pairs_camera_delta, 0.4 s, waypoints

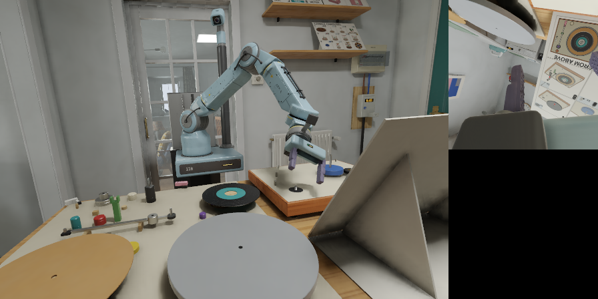R 179 42 528, -32 74 -59, 89 44 6, 72. Base. Camera 287, -5 -98 -19

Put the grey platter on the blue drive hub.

position x=-47 y=+4 z=-29 rotation rx=-0.4 ry=-15.6 rz=+20.0
